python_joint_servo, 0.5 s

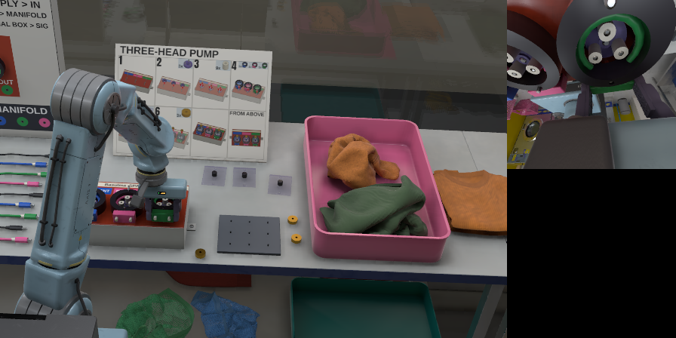R joints 22 19 3 122 -21 57 -32, 405 -137 96, -17 0 -98, 2 -100 0, 49. Torso joints 470. Camera -809 -322 1177, 79 -3 -61, 1 -100 5
arm.servo_j([0.392, 0.334, 0.052, 2.127, -0.364, 0.993, -0.552])
arm.gripper.move(0.049)
torso.move(0.470)

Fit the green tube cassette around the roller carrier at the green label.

arm.servo_j([0.390, 0.347, 0.051, 2.138, -0.358, 0.962, -0.538])
arm.gripper.move(0.040)
